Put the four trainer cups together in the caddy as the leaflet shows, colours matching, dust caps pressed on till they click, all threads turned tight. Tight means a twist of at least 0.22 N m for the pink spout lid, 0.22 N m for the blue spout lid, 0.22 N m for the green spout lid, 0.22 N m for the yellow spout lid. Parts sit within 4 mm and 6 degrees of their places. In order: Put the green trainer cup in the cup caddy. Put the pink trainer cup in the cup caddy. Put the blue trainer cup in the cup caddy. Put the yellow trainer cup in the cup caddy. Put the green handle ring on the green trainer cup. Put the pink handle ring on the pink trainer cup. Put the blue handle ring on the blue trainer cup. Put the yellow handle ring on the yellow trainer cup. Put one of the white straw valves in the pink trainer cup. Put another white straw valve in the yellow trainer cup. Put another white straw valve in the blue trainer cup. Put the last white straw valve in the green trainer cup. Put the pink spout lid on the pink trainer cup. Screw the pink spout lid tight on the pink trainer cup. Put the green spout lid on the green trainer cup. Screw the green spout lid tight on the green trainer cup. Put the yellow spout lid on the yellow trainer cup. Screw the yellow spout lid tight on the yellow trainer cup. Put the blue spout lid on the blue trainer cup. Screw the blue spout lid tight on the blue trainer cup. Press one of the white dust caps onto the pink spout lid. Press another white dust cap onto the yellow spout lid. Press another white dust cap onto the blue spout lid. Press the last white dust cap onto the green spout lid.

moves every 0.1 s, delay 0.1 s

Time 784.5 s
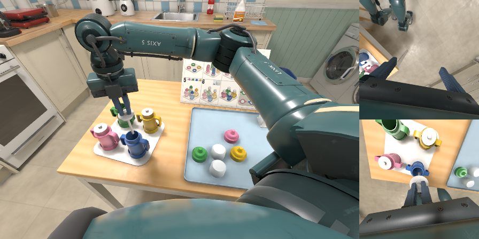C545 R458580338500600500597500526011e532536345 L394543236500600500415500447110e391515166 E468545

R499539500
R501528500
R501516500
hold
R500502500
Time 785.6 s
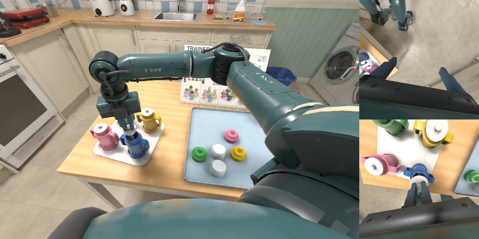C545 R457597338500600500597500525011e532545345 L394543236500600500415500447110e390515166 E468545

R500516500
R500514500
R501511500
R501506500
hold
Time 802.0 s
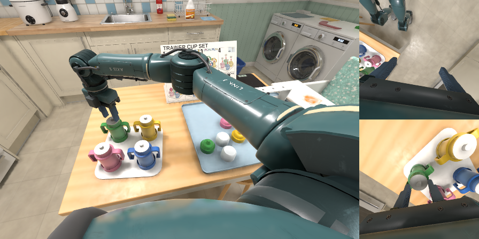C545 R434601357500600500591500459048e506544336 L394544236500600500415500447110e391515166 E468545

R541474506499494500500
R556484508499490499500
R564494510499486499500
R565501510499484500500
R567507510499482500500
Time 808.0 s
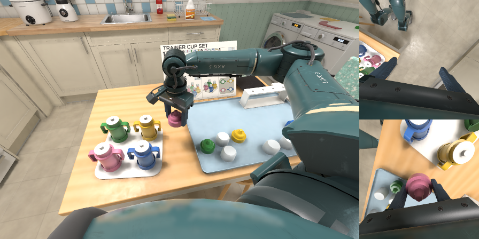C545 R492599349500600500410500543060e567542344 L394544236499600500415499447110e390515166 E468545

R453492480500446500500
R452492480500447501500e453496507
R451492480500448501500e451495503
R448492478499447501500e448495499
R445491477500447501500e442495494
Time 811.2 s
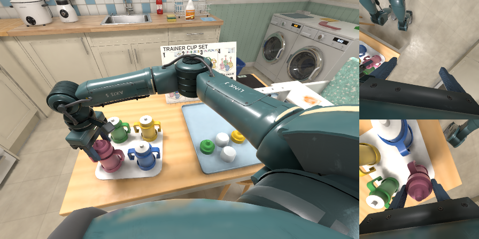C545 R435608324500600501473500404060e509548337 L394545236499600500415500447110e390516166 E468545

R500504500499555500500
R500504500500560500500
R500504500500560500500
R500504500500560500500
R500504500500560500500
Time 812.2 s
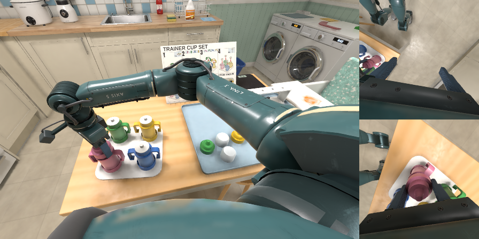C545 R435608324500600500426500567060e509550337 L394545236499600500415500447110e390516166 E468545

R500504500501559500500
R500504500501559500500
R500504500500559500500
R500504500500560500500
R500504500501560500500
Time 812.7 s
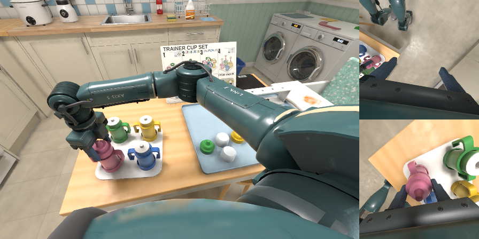C545 R435608324500600500523500597060e509552337 L394545236499600500415500447110e390516166 E468545

R500504500501560500500
R500504500500561500500e499511498
R500504500500561499500e500510498
R500504500500560499500
R500504500500560499500
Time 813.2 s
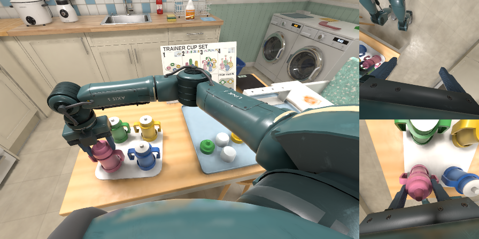C545 R435608324500600500597500524060e509555336 L394544236499600500415500447110e390516166 E468545

R500504500500560499500
R500504500500560499500
R500504500500556500500
R500503500500535500500
R500501500500515500500
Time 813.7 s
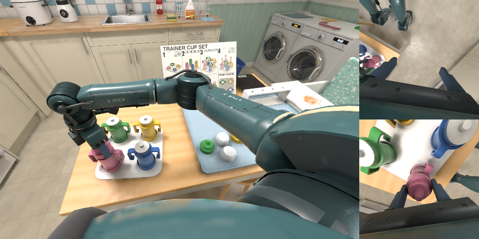C545 R435608324500600500569501428060e509557336 L394544236499600500415500447110e390516166 E468545

hold
hold
R500501500499500500510
R500501500499500500509
hold
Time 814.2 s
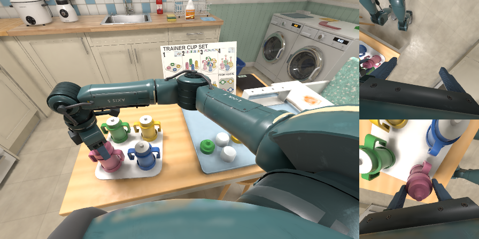C545 R435609324500600500567500426070e510558335 L394544236500600500415500447110e390516166 E468545

hold
R501500500500498500500
R501499500500485500500
R500499500500469500500
R500499500500456500500
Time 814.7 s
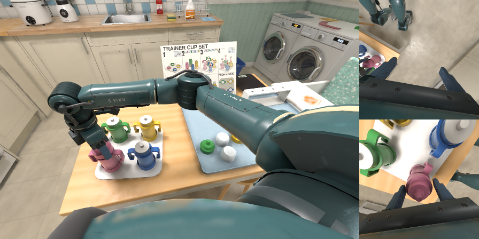C545 R435608324500600500582500443069e510557336 L394544236500600500415500447110e390516166 E468545

R500500500500449500500
R500500500500446500500
R500500500500446500500
R500500500500446500500
R500500500500446500500
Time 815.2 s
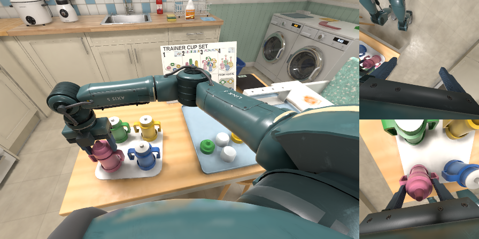C545 R435608324500600500594500535069e509554336 L394544236500600500415500447110e390516166 E468545

R500500501500445500500
R500500500499445500500
R500500500499445500500
R500500500500446500500
R500500500500447500500
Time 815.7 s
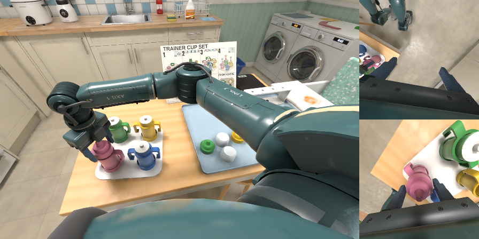C545 R435608324500600500530500596069e509552336 L394544236500600500415500447110e390516166 E468545

R500500500499445500500
R500500500499445500500
R500500500499446501500
R500500500500445501500
R500500501500445500500
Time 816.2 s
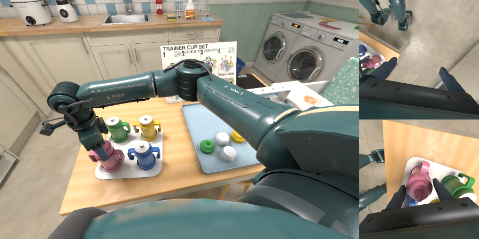C545 R435608324500600500436500577069e509551337 L394544236500600500415500447110e390516166 E468545

R500500500500445500500
R500500500499449500500
R500500500500468500500
R500500500500488500500
hold
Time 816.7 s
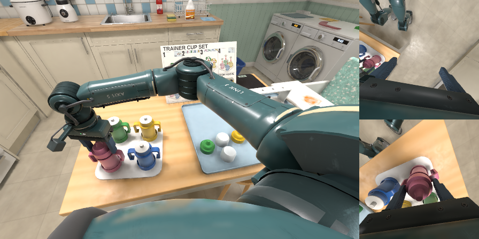C545 R435608324500600500400500508069e510549337 L394544236500600500415500447110e390516166 E468545

hold
R500500500500500500460
R500500500500500500460
R500500500500500500460
R500500500500500500460
R500500500500503500490
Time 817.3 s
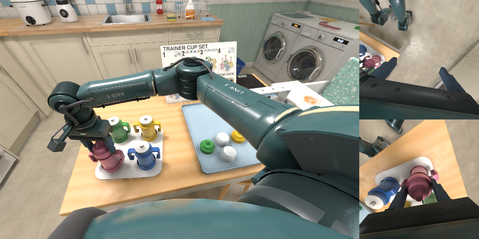C545 R435608324500600500400500508060e510549337 L394544236500600500415500447110e390516166 E468545

R500502500500516500490
R500503500500531500490
R499504500500544500500
R499504500500551500500
R500504500501554500500
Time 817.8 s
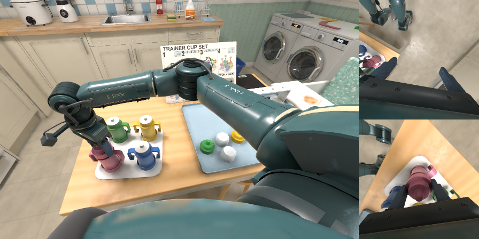C545 R435609324500600500416500554060e509550337 L394544236499600500415500447110e390516166 E468545

R500504500501555500500
R500504500500556500500
R500504500500555500500
R500504500501555500500
R500504500501555500500
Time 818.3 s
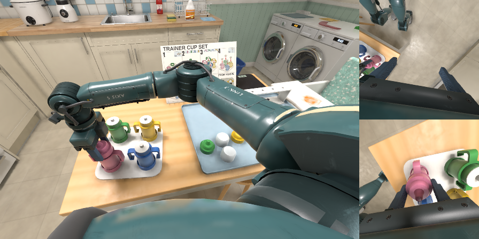C545 R435609324500600500511500599060e509552337 L394544236499600500415500447110e390516166 E468545

R500504500500555500500
R500504500500555500500
R500504500500555499500
R500504500500555499500e500509498
R500504500500555500500e500510498
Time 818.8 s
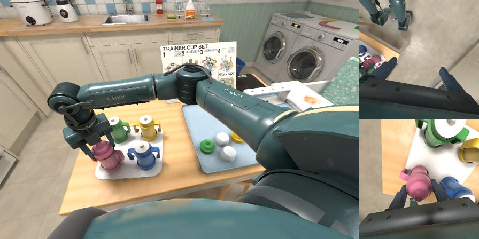C545 R435609324500600500590500544060e509554336 L394544236499600500415500447110e390516166 E468545

R500504500500555500500
R500504500500556500500
R500504499500555499500
R500504499500555500500
R500504499500551500500
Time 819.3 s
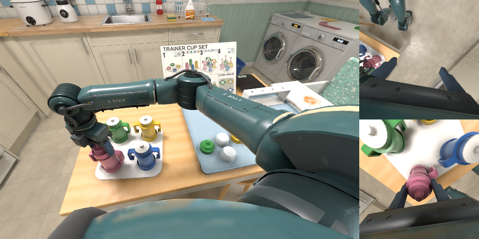C545 R435609324500600501590500457060e509557336 L394545236499600500415500447110e390516166 E468545

R500503500499533500500
R500501500499513500500
hold
R500501499
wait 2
R500501499499500500510
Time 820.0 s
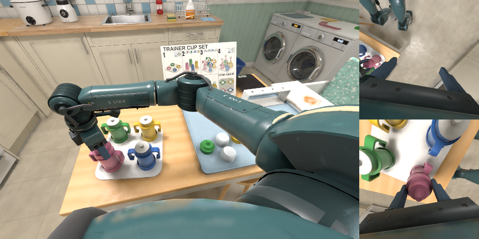C545 R435609324500600501566500425060e510558335 L394545236500600500415500447110e390516166 E468545

hold
hold
hold
R500495501500491500500
R500485501500475500500
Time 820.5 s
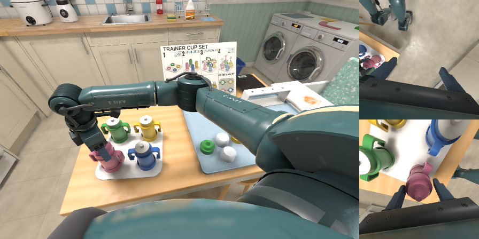C545 R435610324500600500567500426070e510558335 L394545236500600500415500447110e390516166 E468545

R500483500500459500500
R500491500500449500500
R500498500500444500500
R500500500500442500500
R500501500500443500500
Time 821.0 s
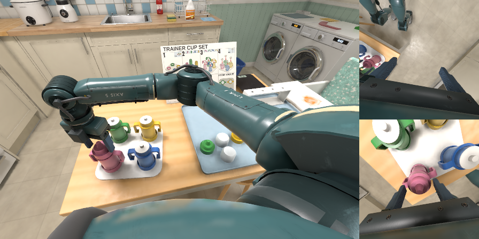C545 R435604324500600500600500491070e509554336 L394545236500600500415500447110e390516166 E468545

R500500501500442500500
R500500501499441500500
R500500500499442500500
R500500500500442500500
R500500500500442500500
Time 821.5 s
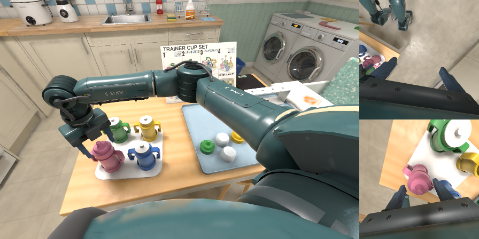C545 R435605324500600500547500588070e509551337 L394545236500600500415500447110e390516166 E468545

R500500500500442500500
R500500500499442500500
R500500500499443500500
R500500500500442500500
R500500500500442500500
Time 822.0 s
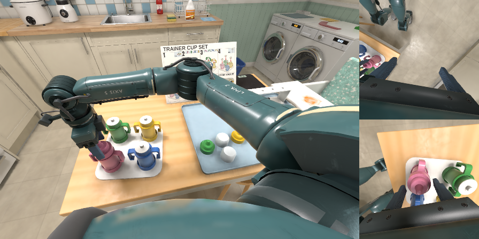C545 R435605324500600500445500584070e509549337 L394545236500600500415500447110e390516166 E468545

R500500500499442500500
R500500500499455500500
R500500500500478500500
hold
R500500500500499500500
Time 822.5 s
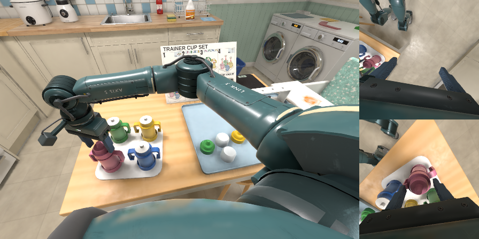C545 R435604324500600500403500525070e509548337 L394545236500600500415500447110e390516166 E468545

hold
hold
R500500500500501500460
R500500500500501500460
R500500500500500500460
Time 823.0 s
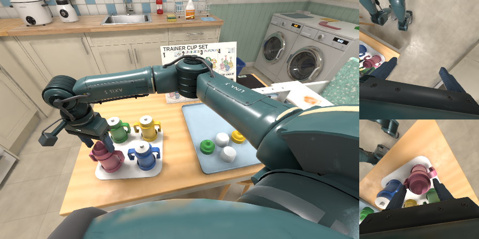C545 R435604324500600500403500525064e509548337 L394545236500600500415500447110e390516166 E468545

R500500500500500500460
R500501500500500500460
R500501500500500500490
R500502500500509500490
R500503500500525500490
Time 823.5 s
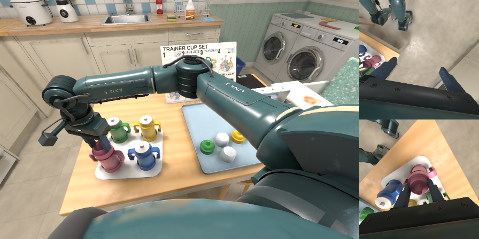C545 R435604324500600500403500525044e509548337 L394545236500600500415500447110e390516166 E468545

R500504500500540500500
R500504500500551500500
R500504500500557500500
R500505500500559500500
R500505500501560500500
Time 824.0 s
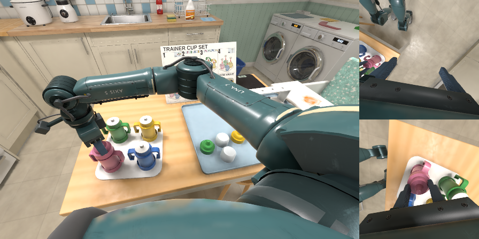C545 R435605324500600500454500589044e509550337 L394545236499600500415500447110e390516166 E468545

R500504500501558500500
R500505500500559500500
R500505500500558500500e501510499
R500507500500559500500
R500510500500558499500
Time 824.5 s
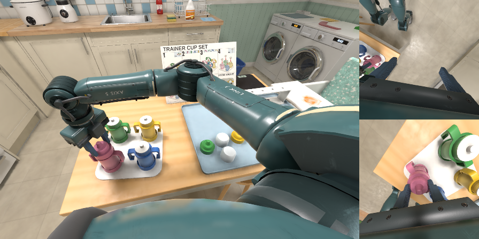C545 R435605324500600500547500588044e509552337 L394545236499600500415500447110e390516166 E468545

R500513500500558499500
R500516500500559499500
R500518500500560500500
R500516500500559500500
R500517500500559500500
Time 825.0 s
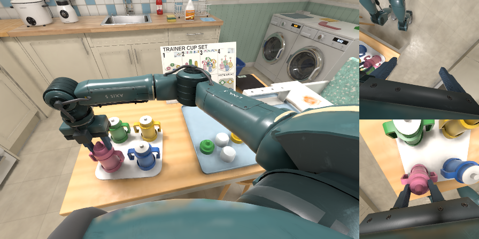C544 R435606324500600500600500490044e509555336 L394545236499600500415499447110e390516166 E468545

R500517500500559500500
R500517500500547500500
R499517500500525500500
hold
hold
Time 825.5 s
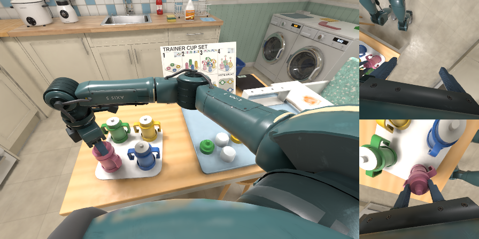C544 R435606324500600501569501427044e509557336 L394545236499600500415499447110e389516166 E468545

R500508500
R500501500499500500500
R500500500499486499500
R500500500500470500500
R500500499500462500500
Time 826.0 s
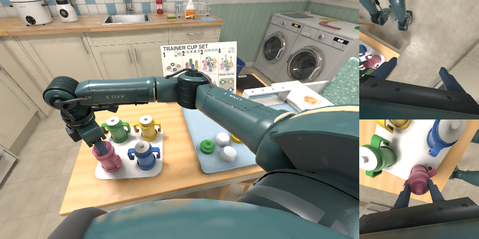C545 R435605324500600500573500432044e509556336 L394545236500600500415500447110e390516166 E468545

R500500500499463500500
R500500500499477500500
R500500500500491500500
hold
hold
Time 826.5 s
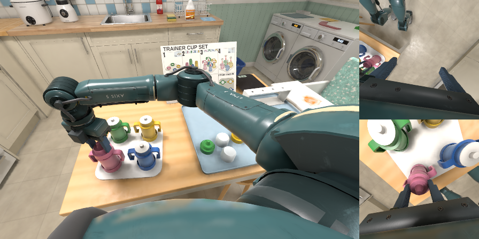C545 R435605324500600500597500475044e509555336 L394545236500600500415500447110e390516166 E468545

hold
R500500500500501500518
hold
R500500500500500500500
hold
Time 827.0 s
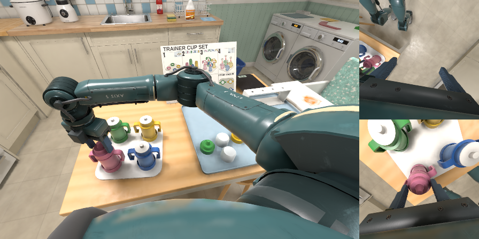C545 R435605324500600500597500474062e509555336 L394545236500600500415500447110e390516166 E468545

R500500500
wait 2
R500493500500500500515
R500484500
R502471500
R507462501500499500500
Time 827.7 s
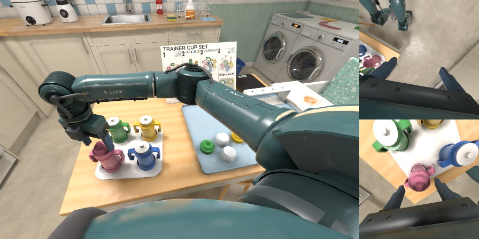C545 R435601324500600500597500474077e509553336 L394545236500600500415500447110e390516166 E468545

R521464505500495500500
R536473508500489500500e531483516
R550487510499482499500e546488519
R559499511499476499500e557497518
R562508511499471500500
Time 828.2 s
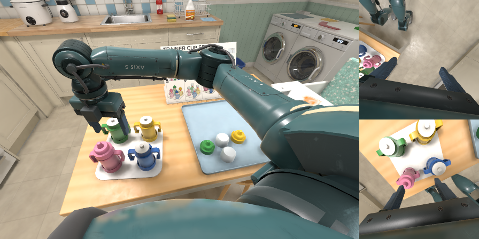C545 R456587328500600501600500499077e528545345 L394545236500600500415500447110e390516166 E468545

R563512512499467500500
R562513512499465499500
R562514511499464499500
R563514511499463500500
R563514512499463500500
